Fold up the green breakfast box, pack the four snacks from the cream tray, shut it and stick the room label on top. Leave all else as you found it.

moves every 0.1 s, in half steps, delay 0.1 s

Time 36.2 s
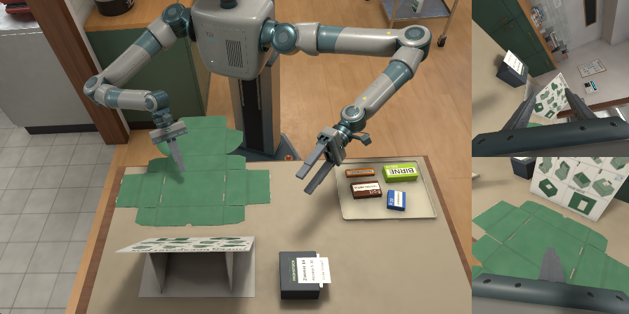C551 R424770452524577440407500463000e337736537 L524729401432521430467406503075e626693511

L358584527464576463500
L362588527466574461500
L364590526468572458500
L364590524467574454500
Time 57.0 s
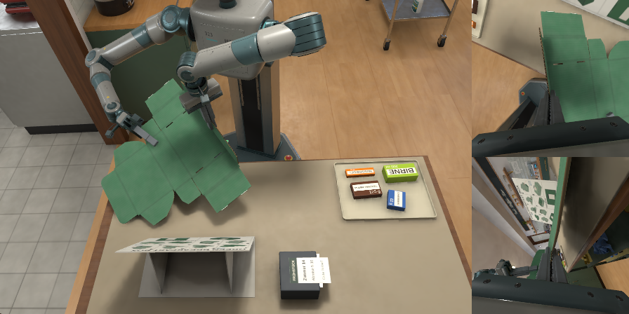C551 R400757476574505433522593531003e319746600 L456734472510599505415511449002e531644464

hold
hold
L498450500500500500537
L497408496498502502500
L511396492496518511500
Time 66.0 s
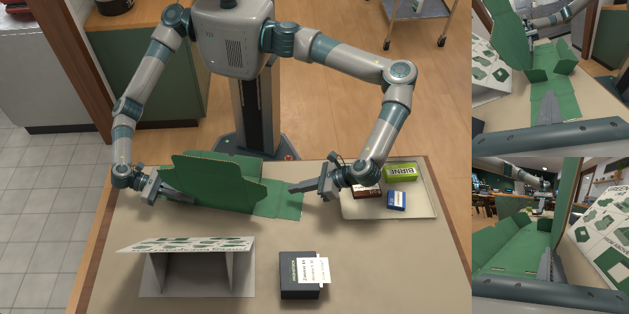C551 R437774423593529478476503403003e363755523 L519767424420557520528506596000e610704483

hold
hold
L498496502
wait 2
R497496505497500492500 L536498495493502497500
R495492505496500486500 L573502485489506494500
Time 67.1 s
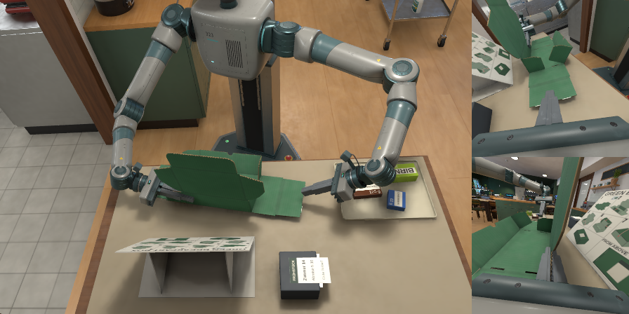C551 R436772423595523478476503403003e364757524 L533768420424562519532511594000e612705486

R492490503495500482500 L487572506e482506476
L455548513
L436524518
L430504518496502499500
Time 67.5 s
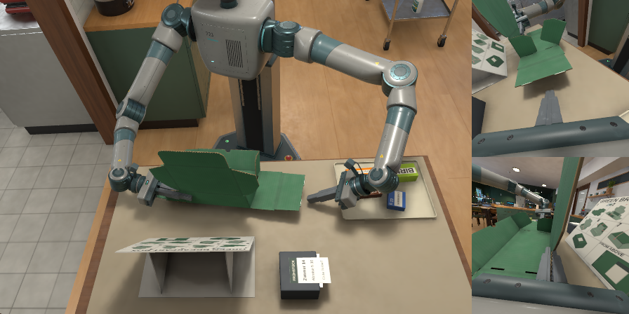C551 R435770424596516477477503403003e365758524 L534779420425564519535514593000e610706484

R500504502498500498500 L434470518480516503500
R502508502500500502500 L442432515463530510500
R502508502501500504500 L445410514449542514500
R503510504501500506500 L444406516444548514500
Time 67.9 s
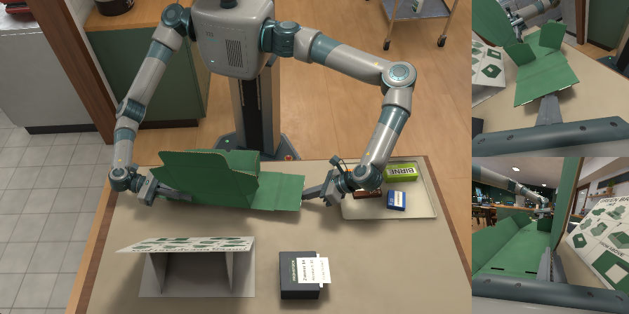C551 R436770424596517477476503403003e365758524 L524776423426564518540522589000e610705483

R504508501501500506500 L436414520440552515500
R504508501501500506500 L428424521440554515500
R504508501501500506500 L423434524440554515500e483484482
R504508499501502508500 L419446524440554515500e478484475
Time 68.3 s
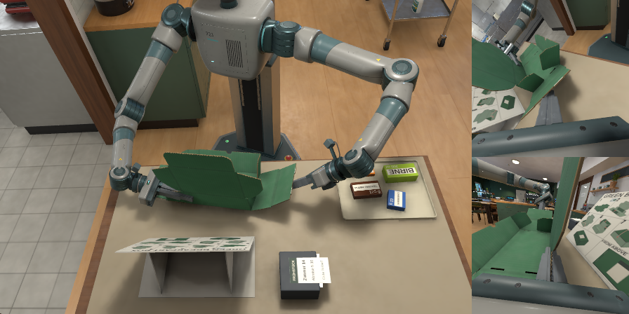C551 R436772424595522478477503403003e364757523 L516764424425564518557547567000e610703484

R504508499501502510500 L419458524440552515500e476484473
R504508499501502510500 L418466522440552515500
L416474523440552515500
L420482522444550514500
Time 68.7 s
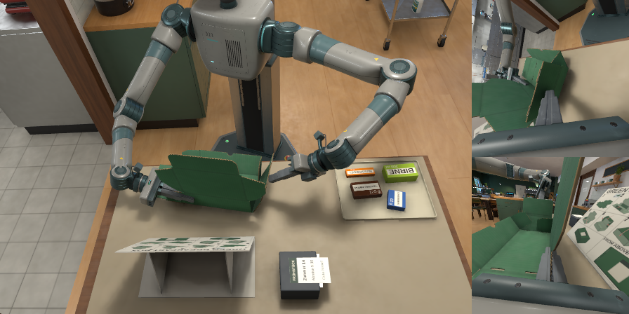C551 R437773424594527479477504403003e364755523 L502756428426565518567571523000e607701480

L442490519459536512500
R500502502498502502500
L487498506
hold
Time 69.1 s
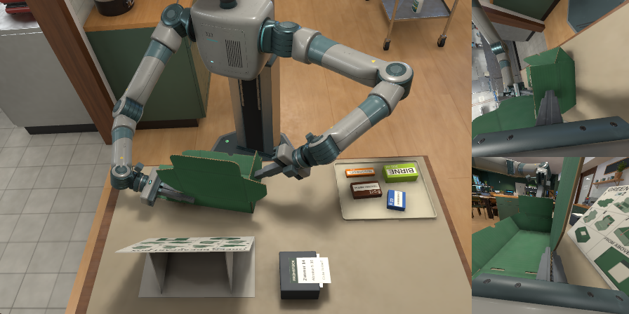C551 R437773423594528479477504403003e363755522 L492754430426564518564576489000e604701477

hold
hold
hold
L504506530520486499540
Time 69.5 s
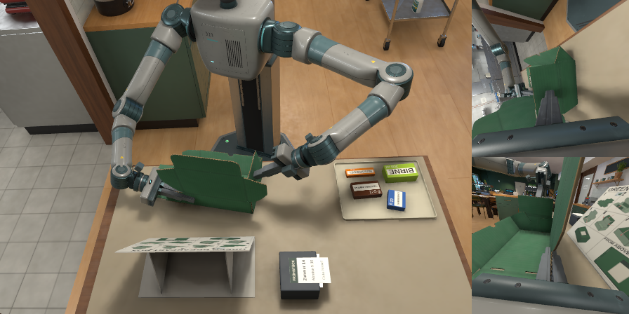C551 R437773423593529479477503403003e363755523 L491754431425564518563577488000e604701476

L510514555540472498540
L515520577556460496540
L517522584562456497540
L517524586564456497540
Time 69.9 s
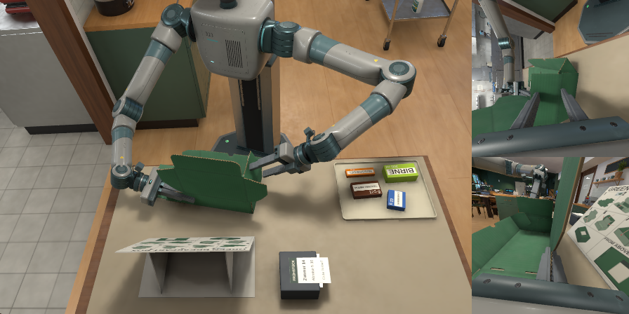C551 R437773423593529479477503403003e363755523 L493756438423561520564576514070e607702480

L513524585564456497520
L506524582560458497500
L495526576554464498500
L470522545536476501500
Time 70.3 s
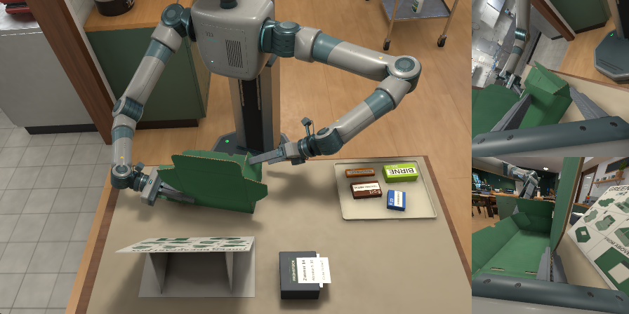C551 R437774423593529479477503403003e363754522 L495759450419555520557565550100e614705489

L447516508517490504500e472498460
L440508462500502498500e447488431
L445500431488506490500e434476421
L460502435487504468500e434462423
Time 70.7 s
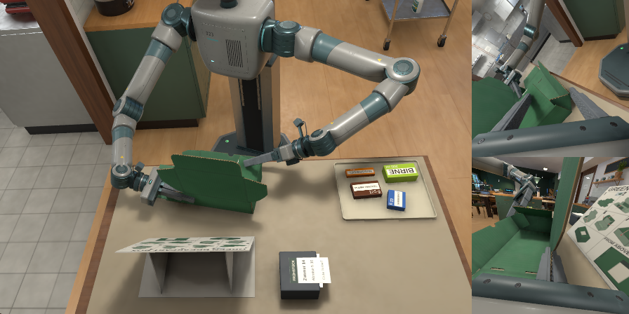C551 R437773423593529478476503403003e363754522 L488762452417552520551557564100e613705487

L471510456488496447500e433442429
L482516476490488433500e425420432
L488518486491484425500
L494518489489486423500
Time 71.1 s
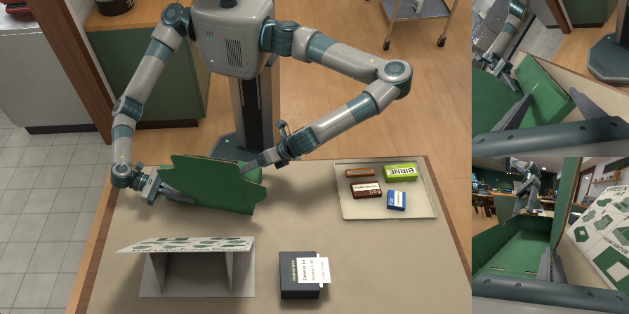C551 R437774423593529477475503403003e363754523 L484765446434573516565544562100e603698476

L502518490487490423500
L521522495480508432500e398436440
L540524500473530443500
L544524497473552457500
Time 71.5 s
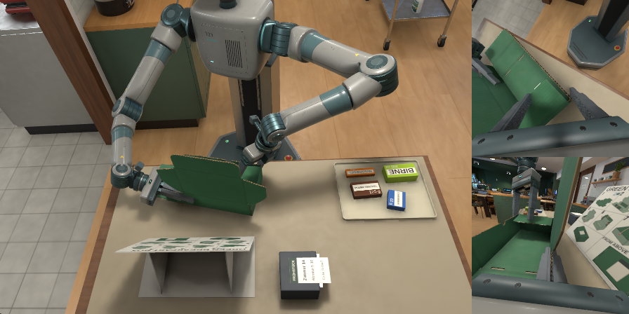C551 R437774423593529477475503403003e363755523 L485768445468594509576521561100e586683465

L538520494477564469500
L525516488480572477500
L514512486485570480500e459490480
L506506489490552485500e463490483
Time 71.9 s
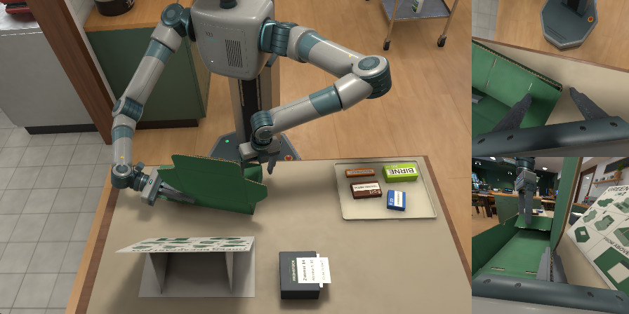C551 R437774423593529478476503403003e363755523 L491771443486599503595512529100e580681461

L503502493495530491500
hold
L500500502
hold
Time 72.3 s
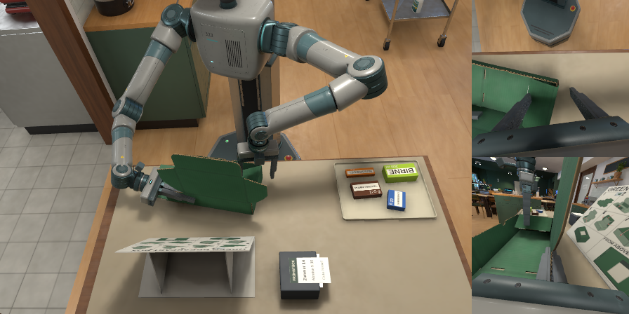C551 R437774423593529478476503403003e363755523 L491772442491600502599508511100e576680459

hold
hold
hold
hold
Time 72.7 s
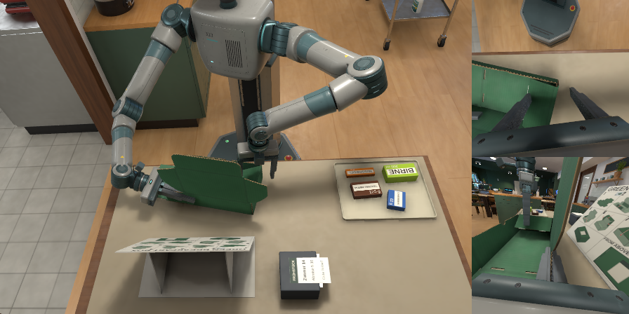C551 R437774423593529478476503403003e363755523 L491772442491600502599508511100e576680459

hold
L494510487499514496460
L490522471497526494500
L486532458497536490500
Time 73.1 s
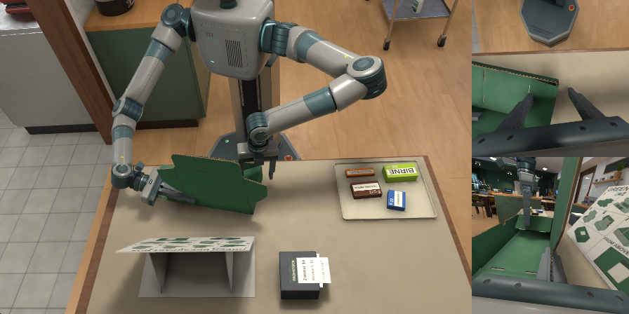C551 R437774423593529478476503403003e363755523 L491773441492600502599508508076e576680459

L485534452495540491500
L482536450495540491500
L483532452495538491500
L489524465497528492500
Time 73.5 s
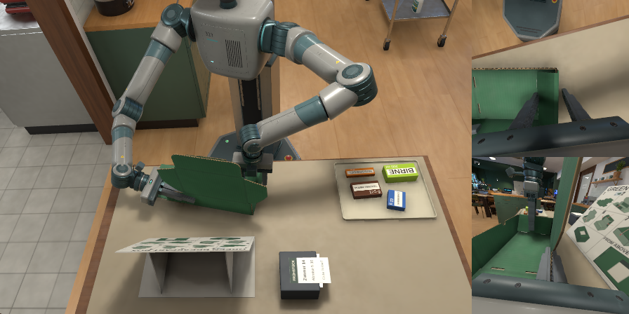C551 R437774423593529477475503403003e363755523 L488779433497600501599503486060e568682455

hold
hold
hold
hold
